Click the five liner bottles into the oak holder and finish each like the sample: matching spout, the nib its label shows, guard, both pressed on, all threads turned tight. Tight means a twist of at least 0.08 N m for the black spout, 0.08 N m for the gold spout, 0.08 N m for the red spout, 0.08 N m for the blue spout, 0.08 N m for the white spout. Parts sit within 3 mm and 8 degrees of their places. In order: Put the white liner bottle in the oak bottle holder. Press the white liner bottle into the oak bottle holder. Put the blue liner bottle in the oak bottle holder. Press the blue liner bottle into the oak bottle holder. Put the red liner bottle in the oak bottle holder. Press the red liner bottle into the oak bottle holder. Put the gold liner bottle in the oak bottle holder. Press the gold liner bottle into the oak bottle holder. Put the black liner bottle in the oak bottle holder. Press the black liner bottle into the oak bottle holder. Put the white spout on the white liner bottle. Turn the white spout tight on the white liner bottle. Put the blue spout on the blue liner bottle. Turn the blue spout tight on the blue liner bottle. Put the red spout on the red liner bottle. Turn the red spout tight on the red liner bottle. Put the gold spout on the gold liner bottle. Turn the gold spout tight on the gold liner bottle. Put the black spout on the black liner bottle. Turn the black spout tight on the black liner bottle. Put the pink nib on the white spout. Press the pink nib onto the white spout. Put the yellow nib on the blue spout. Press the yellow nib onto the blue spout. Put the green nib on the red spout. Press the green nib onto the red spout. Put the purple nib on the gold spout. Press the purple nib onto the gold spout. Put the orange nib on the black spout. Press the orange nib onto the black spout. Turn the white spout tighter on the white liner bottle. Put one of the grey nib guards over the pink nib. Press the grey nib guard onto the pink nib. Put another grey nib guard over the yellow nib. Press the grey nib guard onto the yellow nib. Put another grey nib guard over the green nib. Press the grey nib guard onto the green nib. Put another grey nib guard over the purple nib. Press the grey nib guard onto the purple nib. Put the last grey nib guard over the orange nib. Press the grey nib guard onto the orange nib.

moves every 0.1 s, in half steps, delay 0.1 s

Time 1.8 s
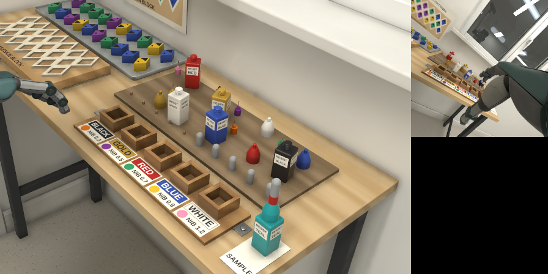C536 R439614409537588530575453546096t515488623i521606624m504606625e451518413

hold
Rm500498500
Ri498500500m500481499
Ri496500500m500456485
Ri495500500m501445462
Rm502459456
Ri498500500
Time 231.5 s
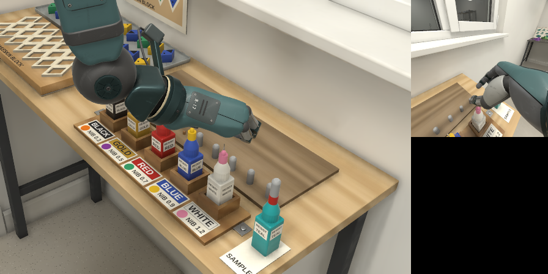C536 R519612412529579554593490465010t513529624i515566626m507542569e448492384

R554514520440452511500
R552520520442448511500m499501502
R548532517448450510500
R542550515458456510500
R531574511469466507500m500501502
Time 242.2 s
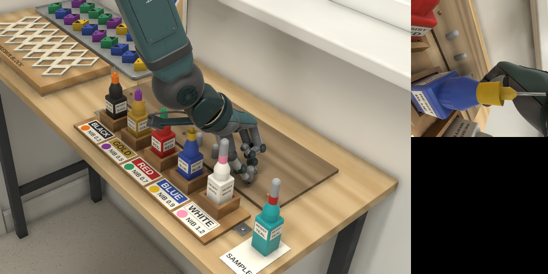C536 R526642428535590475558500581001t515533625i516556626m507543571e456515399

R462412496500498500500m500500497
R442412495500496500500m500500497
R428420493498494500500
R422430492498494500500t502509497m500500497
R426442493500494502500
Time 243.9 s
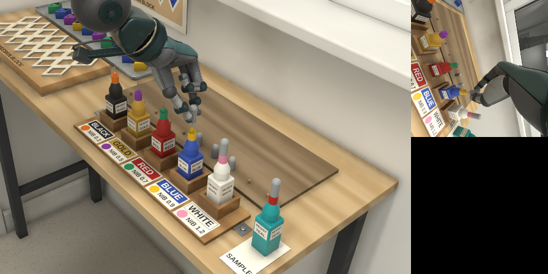C536 R500615427537590477552500586002t515533624i517556626m507545563e438486396

R500520500
R500514500
R500510500t501507498i500494498
R500504500t500502499i500498499
R500498500t500499500i500501500
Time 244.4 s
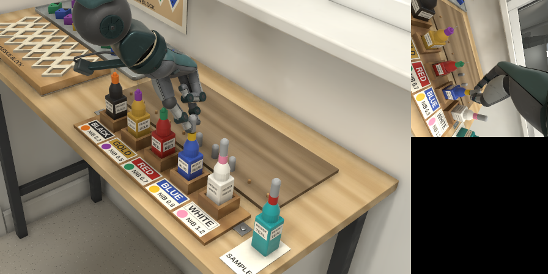C536 R500620427537590477552500586002t515533624i516556626m507545563e440489397

Rt500497500i500503500
Rt500495500i500505500
Rt500493500i499510499m500501503
Rt500497500i499507500m500499504
Rt501500500i499504500m500499508
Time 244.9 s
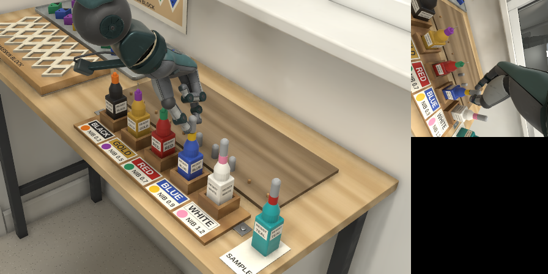C536 R500619427537590477552500586012t515527624i516564625m507545564e439488397

R500496500t500502500m500500505
R502480500504506503500i500499500m499500504
R506464501509514509500m499500502
R512464500517528519500m500500502
R518472501526544526500m500500502
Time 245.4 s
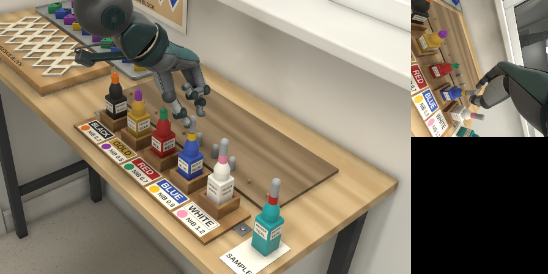C536 R501614427529594480561498579011t515528624i515566626m506544571e437484394

R522484501532554531500m500500502
R522492501532556531500m500500502
R518502499524548526500
R512510500518534517500
R506518499509518507500
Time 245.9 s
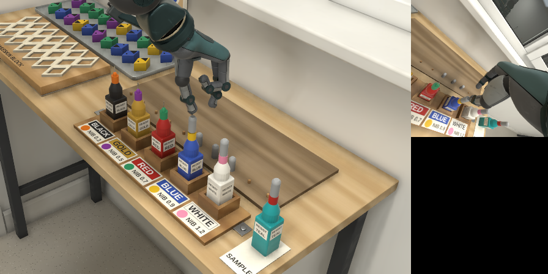C536 R504612428501600497588501547011t515528624i515566626m506544574e438485393

R500526498
R496530497
R495540495
R497542495
hold
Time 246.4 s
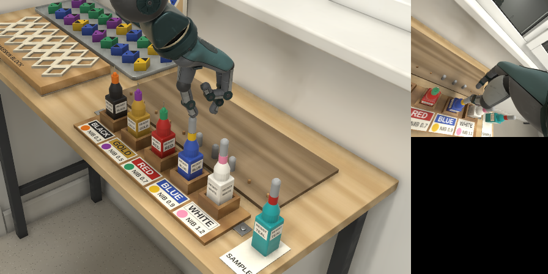C536 R504614428499600500590501543008t516531623i515566626m506544574e440487393

Rt499496502
Rt499495503
R500538498t499494503
R500528498t499493503
R501516496
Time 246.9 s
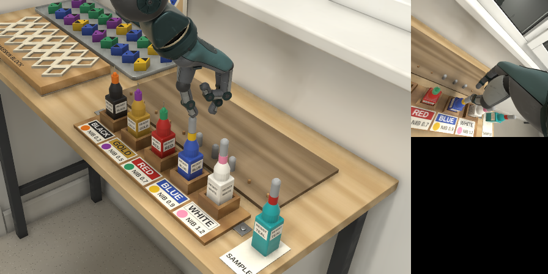C536 R504614428498600499590502543009t515531624i515566626m506544574e439487393

R501504496t500493503
R499492496500500498500t500494502
R500492498
R504496501t500501499
R504512501t501503499
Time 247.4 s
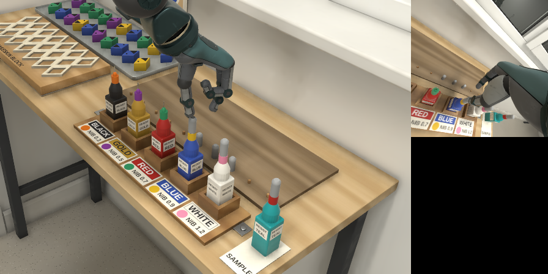C536 R504613428498600499590502543015t515525626i515566626m506544574e438485392

R500526500t501504499
R496534497t500502499
R494544497
R496546497t501502500
hold
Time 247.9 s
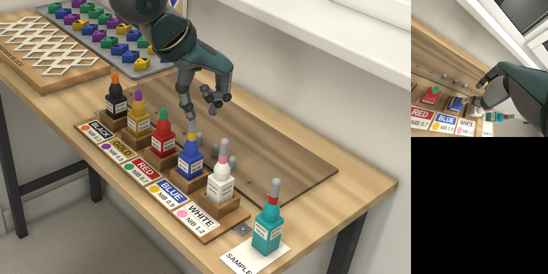C536 R504615428498600499590502543012t514528623i515566626m506544574e440487393

Rt502502501
hold
R500540500
R500520500
R502500502
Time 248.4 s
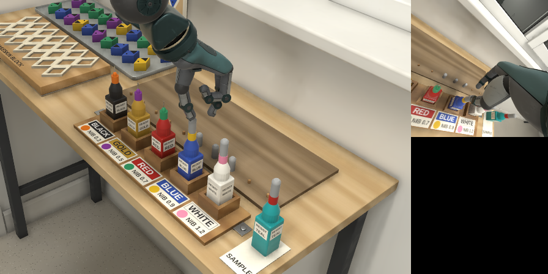C536 R503615427497600499590503543010t515530623i515566626m506544574e440487393

R511488506500500498500t502500502
R519484507500500500500
R532498513498500502500
R546522519497500506500t500500499
R555550523497500508500t499499499
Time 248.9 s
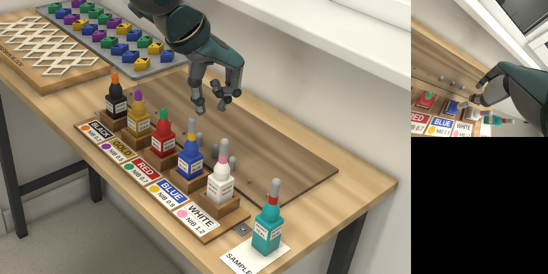C536 R512616431493600497590507543010t516529625i515566626m506544574e442490394

R557570523497500508500
R544582517497500506500
R531586511497500504500
R515574506
R506556503
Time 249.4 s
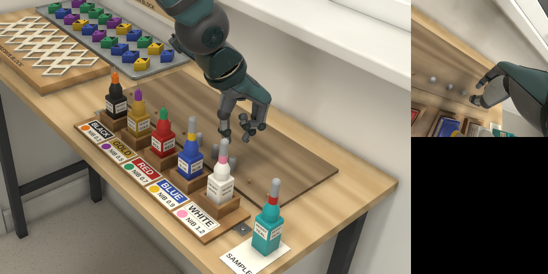C536 R520635434489599494590513542011t516528624i515566626m506544574e453509399

R502530500
hold
hold
hold
R495516507
R492530513500498500500
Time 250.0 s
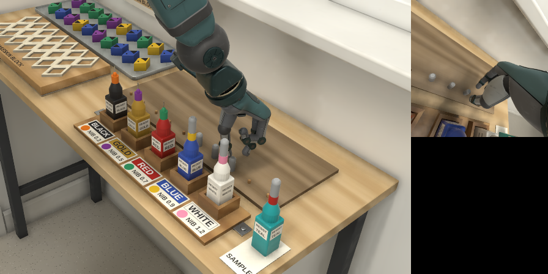C536 R521639434489599495590512542011t516528624i515566626m506544574e455513400

R492536511
R497530506t499505500i500494500
R498520500500500500500
R500510500t500505500i501493500
Rt500505500i501493500
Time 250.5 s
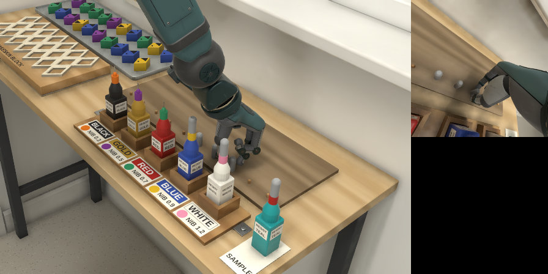C536 R519647436489599495589512543005t515532624i515561626m506544574e456518401

Rt500504500i501493500
Rt500502499i500496498
Rt501506498i501493497m500500498
R498496500t501509497i501492496m500500497
R494474501t501510497i501491497m500500497
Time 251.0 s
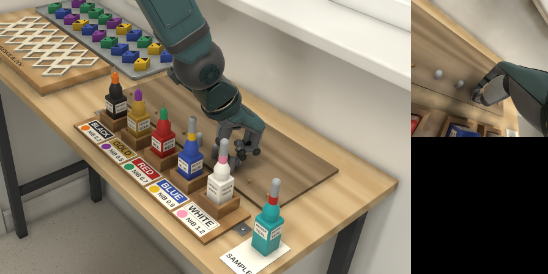C536 R519647436489599495589512543002t515534624i516557626m506544572e456518401

R486448502500498498500m500500497
R461428502501496496500m500500497
R438418507503494494500t501508498m500500497
R424416511503492492500
R415422511503490492500m500500497
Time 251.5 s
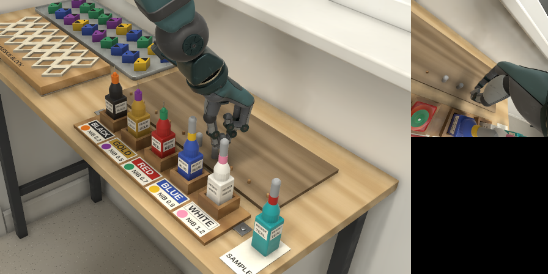C536 R510630437493600496588508547001t515534624i516557626m506544568e446499400

R415428511503488492500
R422438510503490494500
R434456510503492496500m500500497
R452474509503494496500
R475490506
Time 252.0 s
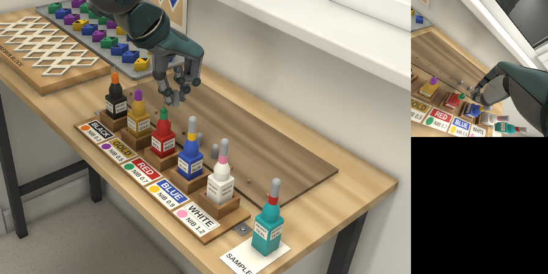C536 R490614440500600499584500555002t515534624i516557626m507544565e433483399

R491498503
R498500502
hold
hold
R500500500500500500500
R500506500502502502500
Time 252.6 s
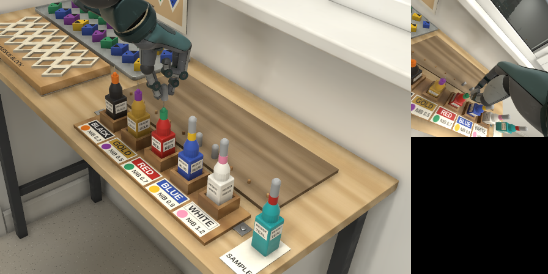C536 R488614440500600500583500556001t515534624i516557626m507544564e432483399

R500516502505508505500
R500524502505510505500
R500524502504506503500
R500518500
R498512500
